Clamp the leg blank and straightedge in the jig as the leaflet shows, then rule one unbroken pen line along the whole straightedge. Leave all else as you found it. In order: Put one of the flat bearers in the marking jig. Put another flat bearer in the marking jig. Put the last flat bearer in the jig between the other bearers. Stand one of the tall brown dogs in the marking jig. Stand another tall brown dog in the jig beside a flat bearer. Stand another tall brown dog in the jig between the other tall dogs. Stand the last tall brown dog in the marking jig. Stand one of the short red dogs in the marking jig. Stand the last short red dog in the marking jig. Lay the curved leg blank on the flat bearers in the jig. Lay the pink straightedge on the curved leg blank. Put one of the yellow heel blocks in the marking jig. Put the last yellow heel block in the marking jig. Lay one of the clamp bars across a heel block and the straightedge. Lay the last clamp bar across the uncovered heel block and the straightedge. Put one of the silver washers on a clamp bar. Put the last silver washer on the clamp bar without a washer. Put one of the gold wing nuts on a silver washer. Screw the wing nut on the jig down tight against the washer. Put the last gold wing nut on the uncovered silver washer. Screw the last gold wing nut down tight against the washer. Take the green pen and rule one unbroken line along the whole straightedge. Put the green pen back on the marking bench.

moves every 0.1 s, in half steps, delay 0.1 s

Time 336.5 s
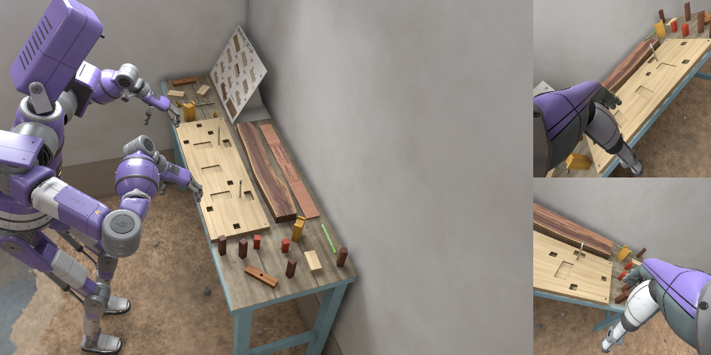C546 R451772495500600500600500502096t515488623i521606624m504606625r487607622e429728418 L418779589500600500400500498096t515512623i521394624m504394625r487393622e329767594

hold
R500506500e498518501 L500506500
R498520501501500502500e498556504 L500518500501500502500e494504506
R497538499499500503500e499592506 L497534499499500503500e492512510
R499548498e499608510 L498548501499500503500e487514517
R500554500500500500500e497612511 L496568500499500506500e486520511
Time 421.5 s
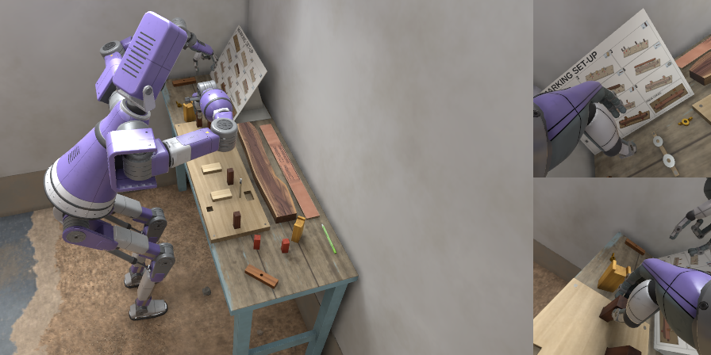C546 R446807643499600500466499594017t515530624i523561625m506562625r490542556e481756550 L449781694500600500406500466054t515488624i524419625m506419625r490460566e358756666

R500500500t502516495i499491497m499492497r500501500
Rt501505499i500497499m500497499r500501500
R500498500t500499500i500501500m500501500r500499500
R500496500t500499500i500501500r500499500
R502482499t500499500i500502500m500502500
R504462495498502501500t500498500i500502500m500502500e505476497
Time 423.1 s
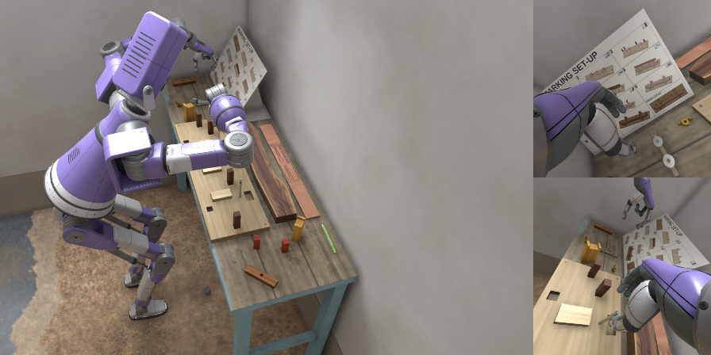C546 R471788606499600501505499600044t515517624i523576625m506576625r490540566e497741511 L449781694500600500406500466054t515488624i524419625m506419625r490460566e358756666

R567500403497532499500
R566500405498530501500
R568502404498530501500e488500397
R566500405498530501500e481496397
R567500403499532498500e474500401
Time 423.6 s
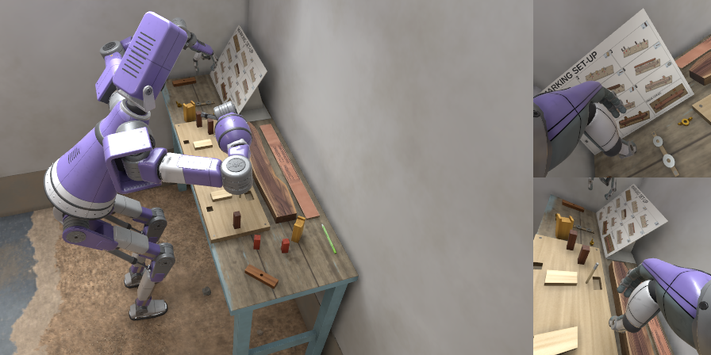C546 R488788581498600501532500595044t515517624i523576625m506576625r490540566e495742483 L449781694500600500406500466054t515488624i524419625m506419625r490460566e358756666

R568500404499532498500e469504404
R567502403498530501500e463502410
R568498404498530501500
R566500405497530499500
R568500404499532498500
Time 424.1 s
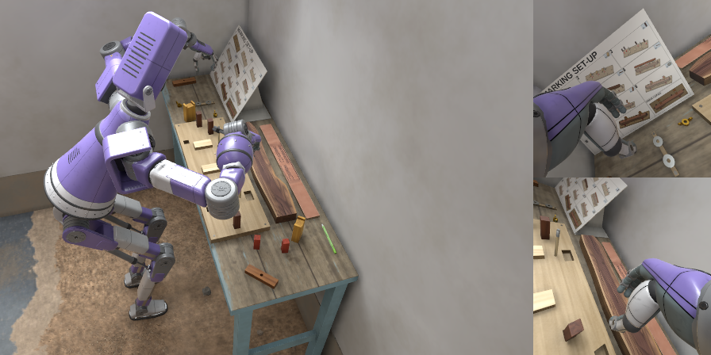C546 R505788556499600501557500582044t515517624i523576625m506576625r490540566e485743461 L449781694500600500406500466054t515488624i524419625m506419625r490460566e358756666

R567500403500532500500
R567500403500532500500
R568500404497530499500e459500452
R566500405497530499500e462500460
R566500405499530498500e464502464
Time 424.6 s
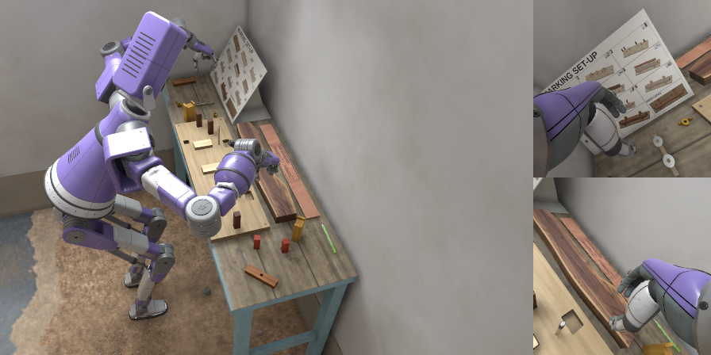C546 R522788531499600501577500563044t515517624i523576625m506576625r490540566e473744446 L449781694500600500406500466054t515488624i524419625m506419625r490460566e358756666

R566502405500530500500e468504470
R568500404500532500500
R568500404500532500500
R565500406499530498500
R566498405499530498500
